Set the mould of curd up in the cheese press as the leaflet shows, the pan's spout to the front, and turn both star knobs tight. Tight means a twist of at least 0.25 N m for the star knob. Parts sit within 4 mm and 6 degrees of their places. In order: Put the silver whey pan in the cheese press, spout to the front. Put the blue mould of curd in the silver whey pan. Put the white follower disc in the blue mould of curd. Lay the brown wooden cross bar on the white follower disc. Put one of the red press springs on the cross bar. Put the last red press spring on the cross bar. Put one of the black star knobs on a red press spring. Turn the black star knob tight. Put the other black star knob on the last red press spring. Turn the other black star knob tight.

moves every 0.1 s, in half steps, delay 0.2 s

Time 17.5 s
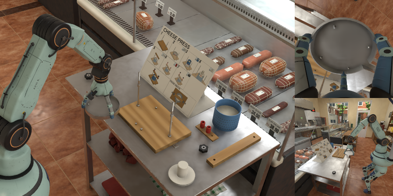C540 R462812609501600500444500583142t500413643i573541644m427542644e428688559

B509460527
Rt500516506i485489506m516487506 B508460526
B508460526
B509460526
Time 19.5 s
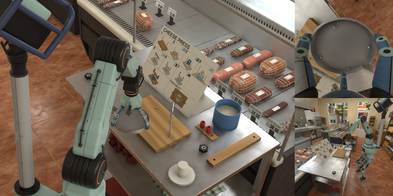C540 R496812589501600500418500557142t500413643i573541645m427541644e481688530

B504479514
B504481512
B503483511
B503485510
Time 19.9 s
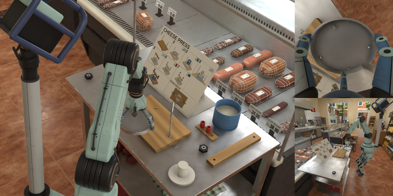C540 R501812587501600500415500553142t500413643i573541644m427541644e488688528

B503486509
B503488508
B502490507
B501492506
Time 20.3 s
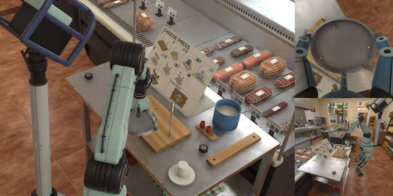C540 R504812586501600500414500550142t500413643i573541644m427541644e493688526

B501493504
B501495503
hold
B500499501
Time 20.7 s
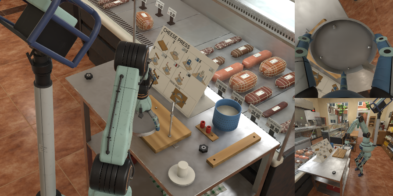C540 R505812586501600500413500549142t500413643i573541644m427541644e496688526

hold
hold
hold
hold
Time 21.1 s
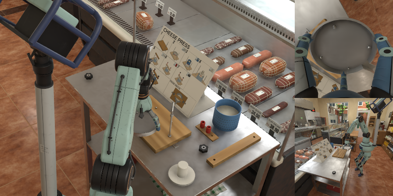C540 R506812586501600500412500548142t500413643i573541644m427541644e496688525

R500500503500498500500
R497504520500488500500
R493508539500474500500
R488514563500458500500
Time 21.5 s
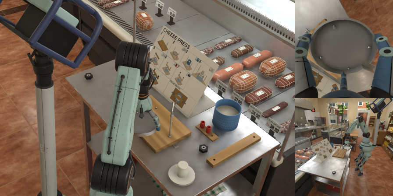C540 R506812586501600500412500548142t500413643i573541644m427541644e497688526

R485520577500446500500
R491524580501440501500
R502526572501440501500
R520526559501438501500
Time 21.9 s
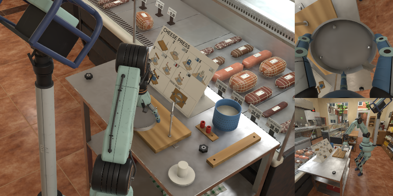C540 R504815598501600500402501520142t500413643i573541644m427541644e496695534

R537526542503438500500
R555526525503442500500
R565526513501446499500
R559522504501458499500
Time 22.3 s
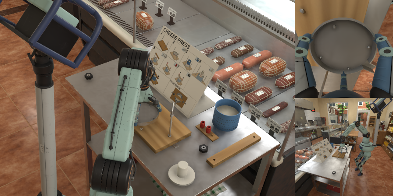C540 R507820611500600500402500479142t500413643i573541644m427541644e498706543

R542514501500470500500
R523506501500484500500t500518506i487490505m515487506
hold
hold
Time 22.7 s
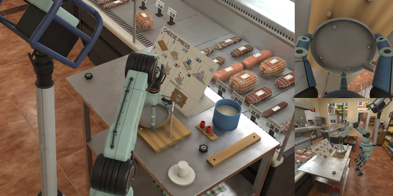C540 R520826613500600500417500444142t500413643i573541644m427541644e504712545

R499498499
R499500499
R499508499501500499500
R499516499503498500500
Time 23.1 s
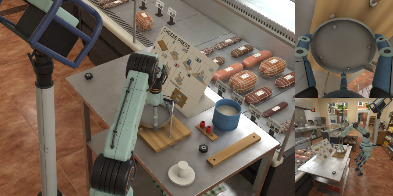C540 R521827613500600501419501442142t500413643i573541644m427541644e504712545

R499518499
R500516500500500500500
R500514500
R499512501
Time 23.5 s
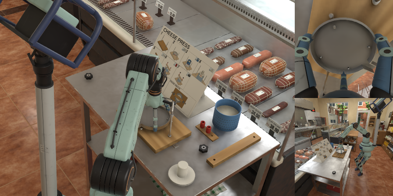C540 R521830613500600502419501441142t500413643i573541644m427541644e505713546

R500506500
hold
hold
hold
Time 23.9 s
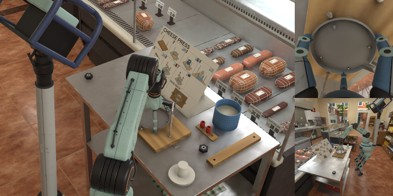C540 R521832613501600502419502441142t500413643i573541644m427541644e505715547

R500500500t500509504i494495503m507494504
Rt500501500i500500501m500500501
Rt500498500i502501500m498501500
Rt500496498i503501499m497501499
Rt500492495i507504495m493504495
Rt500492495i508505494m492505494
Rt500497498i505503496m496503496
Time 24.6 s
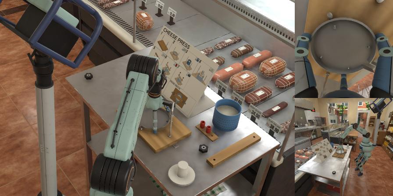C540 R521832613501600502419501441142t500410642i576543644m423544643e505715547

Rt500501501i501501499m500501499
Rt500503502
Ri498500501
hold
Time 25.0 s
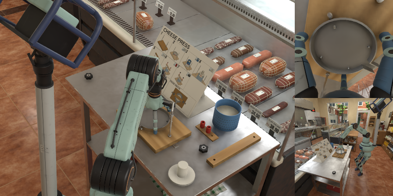C540 R521832613501600502419502441142t500405639i582547639m419547639e505715547

hold
R500478500t500499499i501500499m499500500
R501452501
R501432501
R503422500499502501500t500507504i495497504m506497504
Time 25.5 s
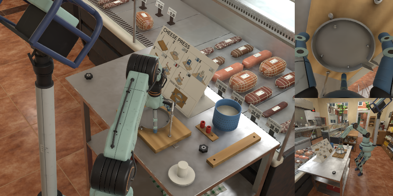C540 R521831613501600502419501441142t500406640i581547640m419547639e505714546

R506410500497504500500t500513507i490494507m512493507
R509400497497506500500t500512507i490494507m512493507
R513400490499512501500t500506503i495497502m504498502
R522404482499522501500t500499500i496498502m503498502
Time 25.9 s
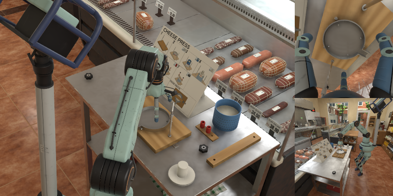C540 R522811613501600501418501443142t500415644i576544643m425543644e504705541

R530410471497536500500t500498499m502499501
R538414464497546500500t500500501i497499501
R541418461499550501500t500501501i496497502m504498502
R539424463500548500500t500508503i488493504m512493504
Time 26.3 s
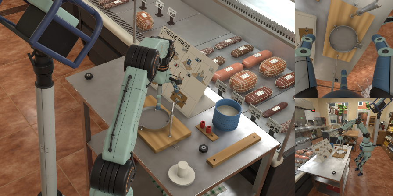C540 R527790608500600500408500462142t500416646i571541646m430541646e504696532

R531440468499540499500t500503500i500499500m501500500
R522458477497530500500t500504501i496498501m503498501
R512480489t500499499i506503498m494503498
R506494497500504500500
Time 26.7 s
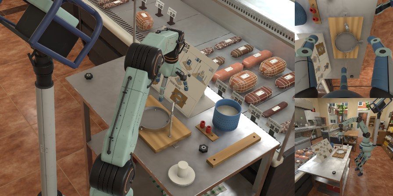C540 R534775600500600501400500494136t500421647i565537648m436537648e505688523

hold
hold
R499500501
B498497501
B495493504
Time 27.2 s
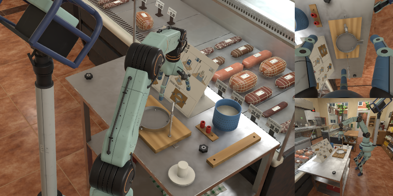C540 R535773599500600500400500498142t500421647i569539647m431539647e505687522

B491488506
B487483508
B483478511
B480473513
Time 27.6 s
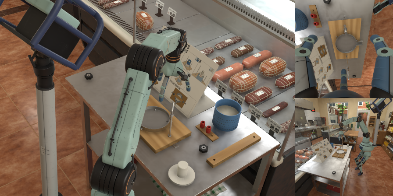C540 R535774597500600500400500497142t500421647i569539647m431539647e506687519

B478470515
B477468516
B475465517
B473464518
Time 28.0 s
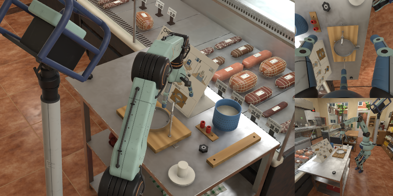C540 R538773587500600500400500493142t500421647i569539647m431539647e512687508

B473463518
B473463519
B474464518
B474465517
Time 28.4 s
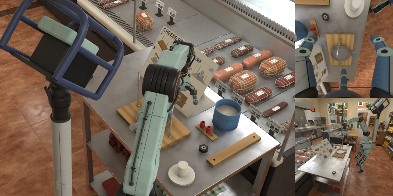C540 R542773573500600500401500488142t500421647i569539647m431539647e520687492

B476467516
B478470515
B481474513
B484478511
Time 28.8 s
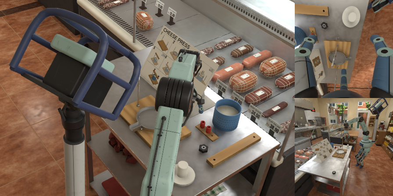C540 R546773559500600500402500482142t500421647i569539647m431539647e529687478

B486482509
B490486507
B494492504
B498496502
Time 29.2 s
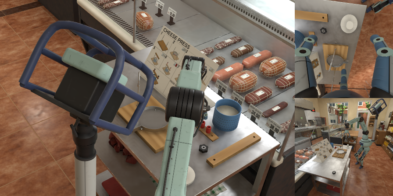C540 R550773551500600500402500479142t500421647i569539647m431539647e535687469

B501498501
B503496502
B505491505
B507487507
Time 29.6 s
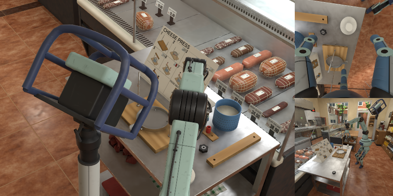C540 R551773549500600500402500478142t500421647i569539647m431539647e537687467

B509483509
B511480510
B513477511
B515475513
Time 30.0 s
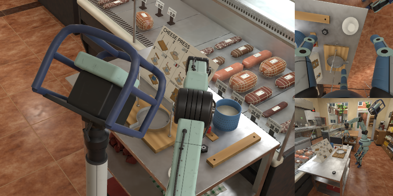C540 R554773551500600500403500476142t500421647i569539647m431539647e541687469

B517472515
B519470516
B520468517
B521466518
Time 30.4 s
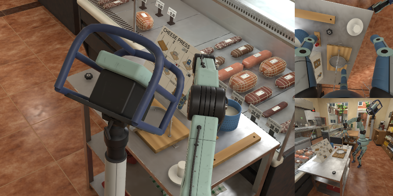C540 R560773556500600500404500473142t500421647i569539647m431539647e551687474

B521464519
B522463519
B523462520
B523462520
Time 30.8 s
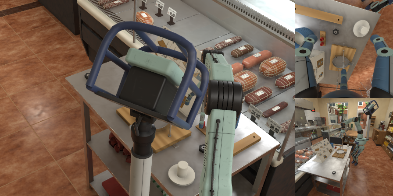C540 R569773564500600500405500467142t500421647i569539647m431539647e564687481

B523462520
B523463520
B523463520
B522463519
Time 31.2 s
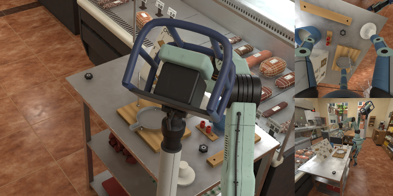C540 R578773573500600500408500462142t500421647i569539647m431539647e578687490

B521465518
B521466518
B519469517
B518471515
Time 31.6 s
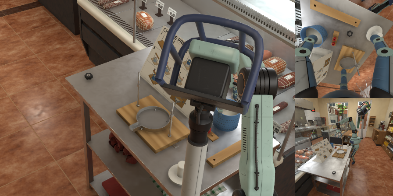C540 R586773582500600500410500456142t500421647i569539647m431539647e591687499

B516473514
B514476513
B512479511
B511482509
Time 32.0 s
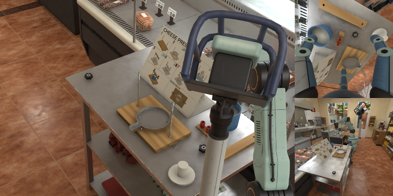C540 R592773590500600500412500452142t500421647i569539647m431539647e602687507

B509485508
B507489506
B504493504
B502496502
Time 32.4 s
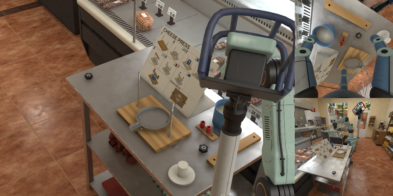C540 R596773595500600500414500449142t500421647i569539647m431539647e608687512

hold
hold
hold
R505518513500506500500
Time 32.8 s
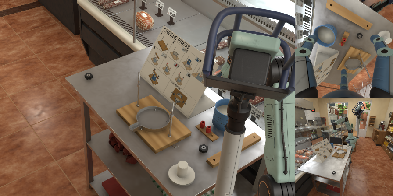C540 R597773596500600500414500449142t500421647i569539647m431539647e609687514

R513536528500514500500
R519556545500520500500
R522568554500526500500
R525576558500530500500
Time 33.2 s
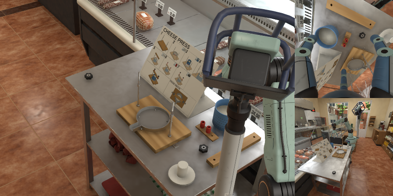C540 R599778600500600500411500455142t500421647i569539647m431539647e610689517

R525576560502530500500
R525574558502528500500
R524570554502526500500
R519556543502520500500
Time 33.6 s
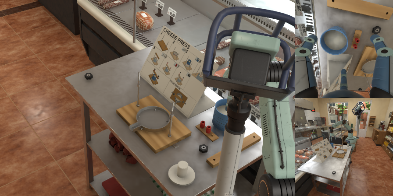C540 R604795613500600500403500475142t500421647i569539647m431539647e611703530

R512540530502514500500
R506520515502508500500
hold
hold
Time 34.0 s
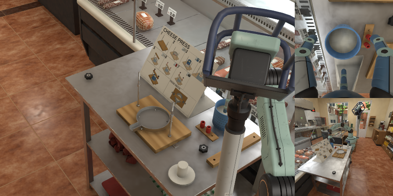C540 R608806621500600500401500489142t500421647i569539647m431539647e612716539

hold
R500520502
R500542502
R500552500
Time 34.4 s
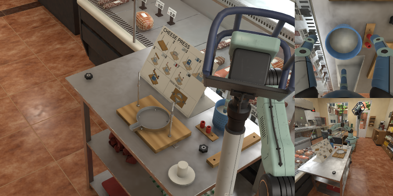C540 R608806621500600500401500489142t500421647i569539647m431539647e612716539

R500552500
R500548500
R500542500
R500524498
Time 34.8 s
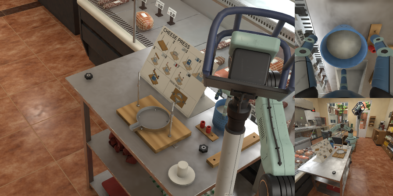C540 R608817622500600500401500489142t500421647i569539647m431539647e612721541

hold
R500500500
hold
Rt500506500i495498500m505498500
Rt500512500i490495500m510495500
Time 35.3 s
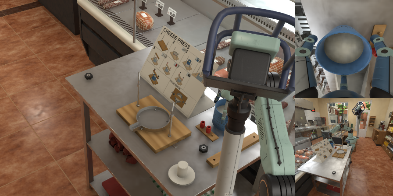C540 R608822621500600500401500489142t500421647i569539647m431539647e612724542

Rt500512500i490495500m509495500
Rt500508499i491495499m509495499
Rt500502500i491495499m509495499
Rt500498501i495497501m505497501
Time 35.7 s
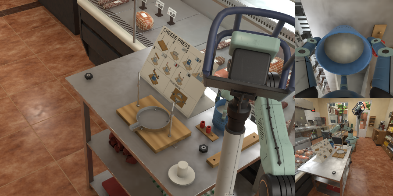C540 R608822622500600500401500489120t500432647i559534647m441534647e612724542

Rt500511503i480488502m519489502
Rt500525502i466480499m534481499
Rt500529501i461478497m538478497
hold
hold
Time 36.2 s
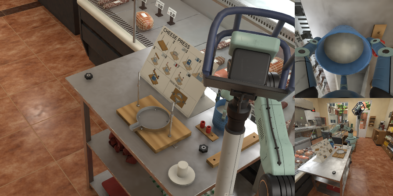C540 R608822622500600500401500489117t500432648i558533647m443533647e612724542

R500476500i461477497m538478497
R500452500
R500436498
R497432488500502500500
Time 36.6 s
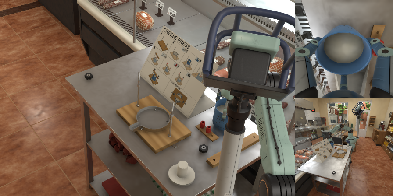C540 R608819622500600500401500489117t500433648i557533647m443532647e612723542

R486440462500506500500
R478454435500510500500
R472462412498514500500i462476495m539480496
R470464402498516499500
